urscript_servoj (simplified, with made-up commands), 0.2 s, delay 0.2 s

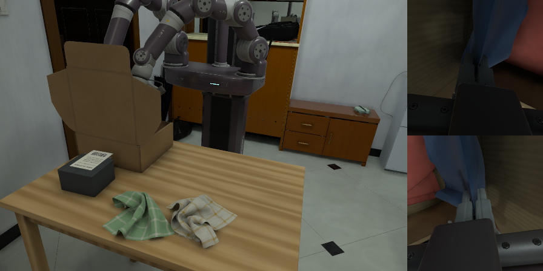R joints 6 23 39 89 72 9 -174, 540 -205 160, 45 11 -89, 88 11 46, 8. L joints -36 33 36 71 -44 23 -10, 527 -80 163, 47 0 -88, -88 -10 -46, 8. Torso joints 743. Base. Camera 1196 548 510, -82 -41 -41, -46 89 4
right: servoj([0.1049, 0.3950, 0.6791, 1.5560, 1.2523, 0.1629, -3.0296])
right: rq_move(234)
left: servoj([-0.6366, 0.5749, 0.6280, 1.2311, -0.7660, 0.4076, -0.1730])
left: rq_move(234)
set_torso([0.743])
set_base([0.000, 0.000, 0.0000])

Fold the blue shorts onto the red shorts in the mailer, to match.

right: servoj([0.1072, 0.3766, 0.8737, 1.4120, 1.2299, 0.1575, -3.0062])
right: rq_move(236)
left: servoj([-0.6410, 0.6341, 0.6542, 1.2155, -0.7976, 0.3628, -0.1185])
left: rq_move(235)
set_torso([0.741])
